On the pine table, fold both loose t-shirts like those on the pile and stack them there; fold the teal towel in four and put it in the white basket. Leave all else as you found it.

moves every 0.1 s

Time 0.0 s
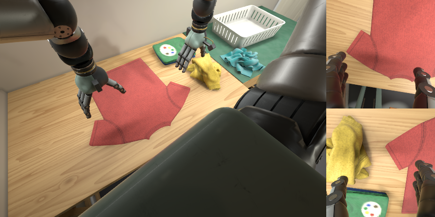C558 R534608388500600500421500438126t500425645i523574647m500574647r477574647e585512338 L446604326501600500579499561126t500576645i523426647m500426647r477426647e409505264 E462557

R500499498 L500499498
Li500498499r500498499
Li500490495r500490495
Li500486493r500486493
Li500480489r500480489
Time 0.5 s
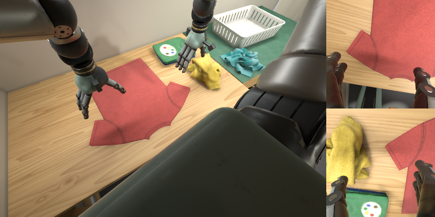C558 R534609388500600500421500438126t500425645i523574647m500574647r477574647e585512338 L446604326501600500579499561126t500576645i523416642m500426647r477416642e409505264 E462557

Li500485491r500485491
Li500487491r500487491
Li500491492r500491492
hold
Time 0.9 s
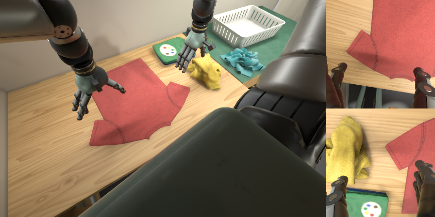C558 R534609388500600500421500438126t500425645i523574647m500574647r477574647e585512338 L446604326501600500579499561126t500576645i523400631m500426647r477400631e409505264 E462557

Li500496497r500496497
Ri500503499r500503499
Ri500511495r500511495
Ri500517491r500517491
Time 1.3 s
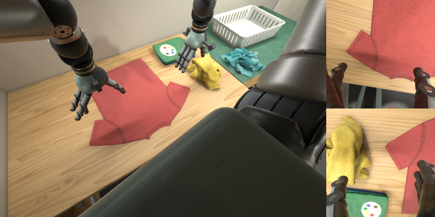C558 R534609388500600500421500438126t500425645i523580644m500574647r477580644e585512338 L446604326501600500579499561126t500576645i523397629m500426647r477397629e409505264 E462557

Ri500521487r500521487
Ri500517489r500517489
Ri500512492r500512492
Ri500507494r500507494
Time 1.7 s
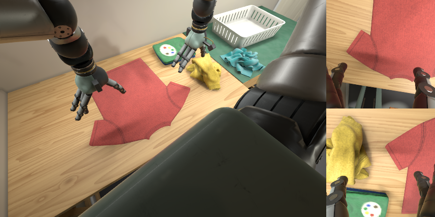C558 R534609388500600500421500438126t500424645i523599633m500574647r477599633e585512338 L446604326501600500579499561126t500576645i523397629m500426647r477397629e409505264 E462557

Ri500504496r500504496
hold
B500497503
B499489509
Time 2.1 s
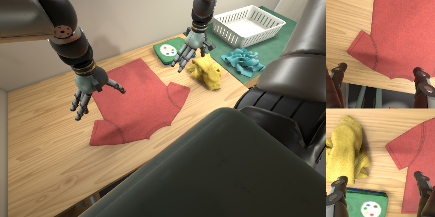C558 R534608388500600500421500438126t500424645i523602629m500574647r477602629e585512338 L446604326501600500579499561126t500576645i523397629m500426647r477397629e410505265 E462557

B498477518
B498466527
B498457534
R502500501 L502500501 B498450540
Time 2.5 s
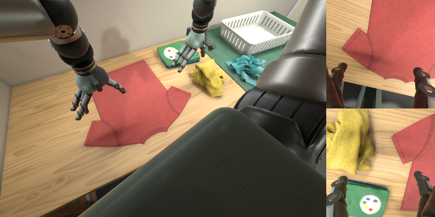C558 R534608388500600500421500439126t500424645i523603629m500574647r477603629e585512339 L446604326501600500579499561126t500576645i523397629m500426647r477397629e410505265 E462557

B498446544
B499443546
B499444545
B498446544
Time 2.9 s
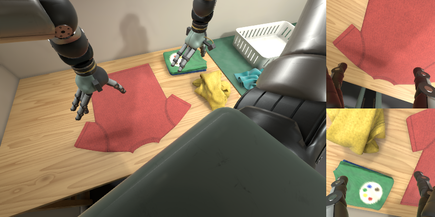C558 R534609388500600500421500438126t500424645i523603629m500574647r477603629e584512335 L446604326501600500579500561126t500576645i523397629m500426647r477397629e408505264 E462557

B498450541
B498457535
B498467527
B499476519
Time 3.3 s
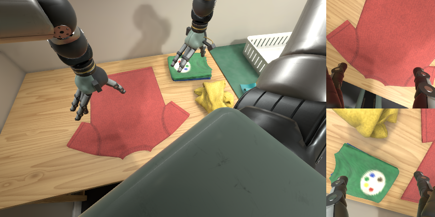C558 R533609387500600500421500438126t500424645i523603629m500574647r477603629e584512336 L446604326501600500579500561126t500576645i523397629m500426647r477397629e408505263 E462557

B499487511
hold
hold
hold
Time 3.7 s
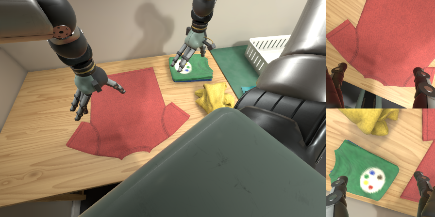C558 R534608387500600500421500438126t500424645i523603629m500574647r477603629e585512338 L446604326501600500579499561126t500576645i523397629m500426647r477397629e409505264 E462557

hold
hold
hold
hold
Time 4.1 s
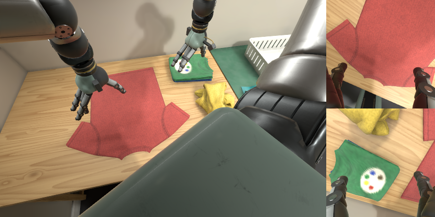C558 R534609388500600500421500439126t500424645i523603629m500574647r477603629e585512338 L446604326501600500579500561126t500576645i523397629m500426647r477397629e409505264 E462557

hold
L489506492500503500500t500498500m500502500
L479513487500506500500t500495500m500505500
L472517483500508500500t500492500m500508500
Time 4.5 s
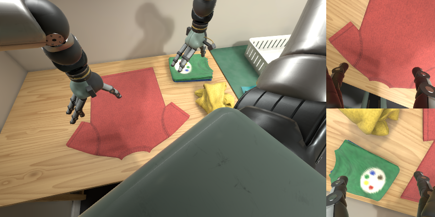C558 R534608388500600500421500438126t500424645i523603629m500574647r477603629e585512338 L440608323501600500583500556125t500572645i523397629m500430647r477397629e406506262 E462557

L470517482500509500500t500490500m500510500
L468519480500510500500t500490500m500511500
L466520479500510500500t500491500m500511500
L465521479500510500500t500493500m500511500
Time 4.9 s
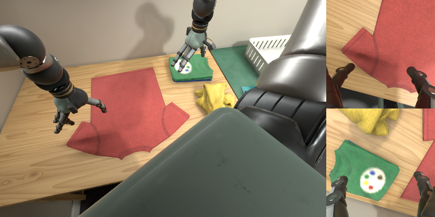C558 R534608388500600500421500438126t500424645i523603629m500574647r477603629e585512338 L426616315501600499590499543101t500561646i523397629m500443647r477397629e396509256 E462557

L466521479500510500500t500494500m500511500
L467520480501510501500t500494499m500511500
L469518481501509501500t500493499m500511500
L472516483500508500500t500492499m500511500e482513486
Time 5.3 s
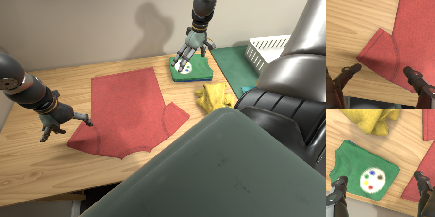C558 R534608388500600500421500438126t500424645i523603629m500574647r477603629e585512338 L412625307500600500595500530081t500554645i523397629m500456647r477397629e387512249 E462557

L476515485500507500500t500492500m500512500e483515488
L485509491500504500500t500491500m500512500e491509494
L495502496t500491500m500511500e498503499
Lt500491500m500505500e501501502
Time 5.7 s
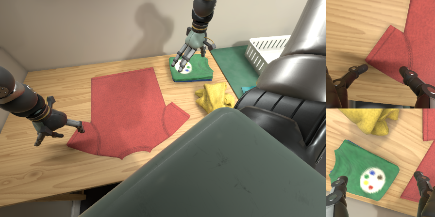C558 R534608388500600500421500438126t500424645i523603629m500574647r477603629e585512338 L407629304501600500597499525059t500545645i523397629m500469647r477397629e382516245 E462557

Lt500491500m500505500
Lt500491500
Lt500489500
L499499498t500497500m500506499
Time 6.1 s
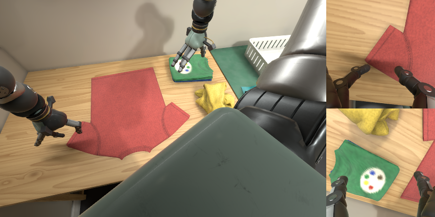C558 R534609388500600500421500438126t500424645i523603629m500574647r477603629e585512338 L407629304500600500597500525047t500537645i523397629m500472647r477397629e382516245 E462557

Lt500488497i500502502m500519494r500502502
L500499498t500498500i500501500m500499500r500501500
Lt500496500
Li500499499r500499499
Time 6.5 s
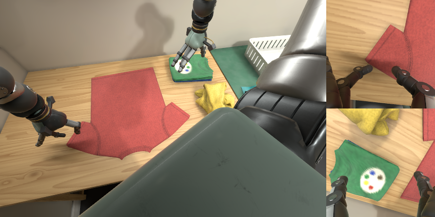C558 R534609388500600500421500438126t500424645i523603629m500574647r477603629e585512338 L407629304500600500597500525038t500531645i523401632m500475646r477401632e382516245 E462557

Li500496496r500496496
Li500496496r500496496
R501499499 Li500496496r500496496
R502499499500499501500
R504498499
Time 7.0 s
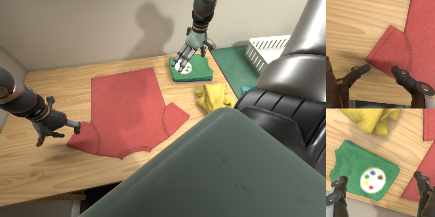C558 R535609388499600500422499438126t500424645i523603629m500574647r477603629e586512338 L407629304501600500597499525040t500530645i523401632m500472647r477401632e382516245 E462557

R505498499501499501500
R506498499501498502500
R506499498500497503500
R507499498500497503500e508504496
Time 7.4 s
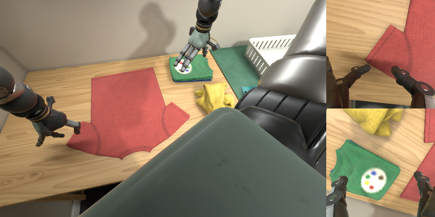C558 R537608388497600500423498436126t500424645i523603629m500574647r477603629e590515336 L407629304501600500597499525040t500530645i523400632m500472647r477400632e382516245 E462557

R507499498501496503500e509504495
R508500498501496504500e511505494
R507501497501495504500
R506502496501494505500
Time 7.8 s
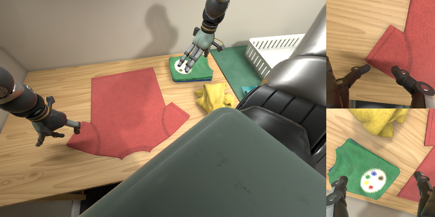C558 R540609388491600501427494432126t500424645i523603629m500574647r477603629e595517333 L407628304501600500597499525040t500530645i523400632m500472647r477400632e382516245 E462557

R505504496500493506500
R503505495501492506500
R500506494501492506500e512514494
R496507493501491507500
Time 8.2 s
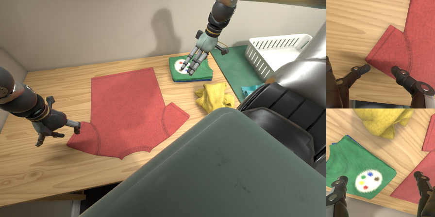C558 R541611386481598500437488423126t500424645i523603629m500574647r477603629e602524330 L407628304501600500597499525040t500530645i523400632m500472647r477400632e382516245 E462557

R493508492501489508500
R489509491502487509500e509524498
R485509491503487509500e509527498
R480509490503485510500e506529500
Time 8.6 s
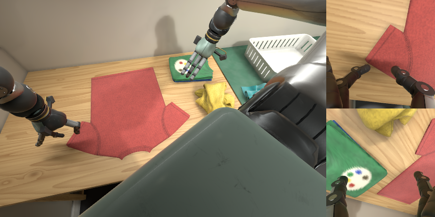C558 R536616383468595498455483412126t500424645i523603629m500574647r477603629e606534329 L407628304501600500597499525040t500530645i523400632m500472647r477400632e382516245 E462557

R475508489503484510500e502530503
R470507488504483510500e498530505
R466506488505482510500
R462504487506481511500e493532509
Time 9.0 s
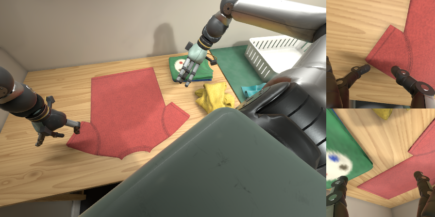C558 R523619379456589494482484403126t500424645i523603629m500574647r477603629e606546330 L406628304500600500597499525040t500530645i523400632m500472647r477400632e382516245 E462557

R458502486507480511500e489529511
R457500486507479510500e484527513
R456500485507480508500e480523516
R455499485508480507500e477519517
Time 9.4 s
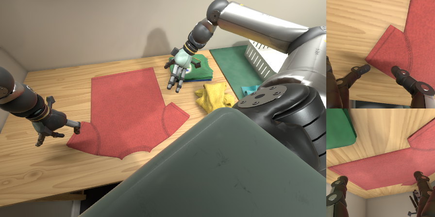C558 R506620374446584488510492401126t500424645i523603629m500574647r477603629e600557336 L407628304500600500597500525040t500530645i523400632m500472647r477400632e382516245 E462557

R456498484508480506500e475516517
R459498484508481505500e473512518
R461498484509481503500e471508518
R463498484510481502500e470503518
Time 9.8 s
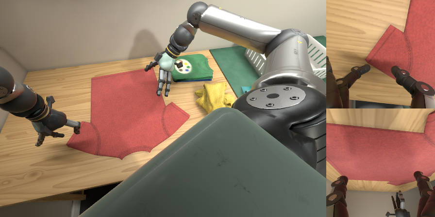C558 R485620367445581481543508410126t500424645i523603629m500574647r477603629e589562343 L407628304500600500597500525040t500530645i523400632m500472647r477400632e382516245 E462557

R465496485510481501500e468499518
R467495485511481500500e466496518
R469494487512481499500e465491517
R472493488513481498500e466487515
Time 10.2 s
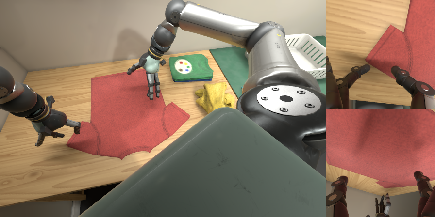C558 R471618361451585479567522429126t500424645i523603629m500574647r477603629e575560351 L407628304500600500597500525040t500530645i523400632m500472647r477400632e382516245 E462557

R475491490514482498500e467482514
R479491492514483497500e468480512
R481490495515483496500e468476510
R484490498515483496500e470476508
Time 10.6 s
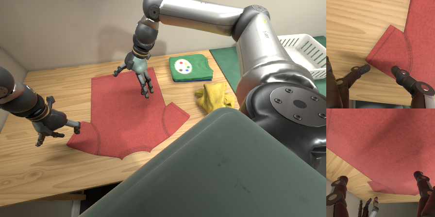C558 R461615359460591486584530456126t500424645i523603629m500574647r477603629e562551356 L407628304500600500597500525040t500530645i523400632m500472647r477400632e382516245 E462557

R488489501515484495500e473472505
R491488503515485494500e473470503
R493487505515487494500e476473501
R495486507515488494500e477471499
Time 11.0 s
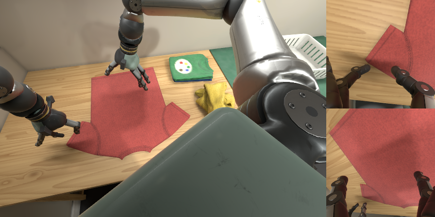C558 R457610361469595499594530484126t500424645i523603629m500574647r477603629e551539357 L407628304500600500597499525040t500530645i523400632m500472647r477400632e383516245 E462557

R497487509514488493500e479473498
R499485511514489494500e482473496
R501485512514491494500e484472494
R501484512513492494500e484473493
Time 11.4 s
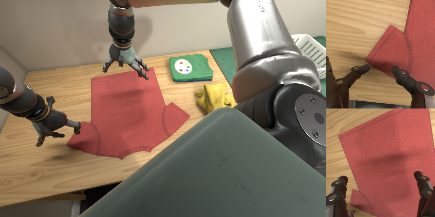C558 R456605365477596513597523503126t500424645i523603629m500574647r477603629e545526356 L407629304501600500597499525040t500530645i523400632m500472647r477400632e383516245 E462557

R502484513512493494500e485476493
R503484513511494494500e488479493
R504484512510495494500e489481493
R504485510509495495500e491483493
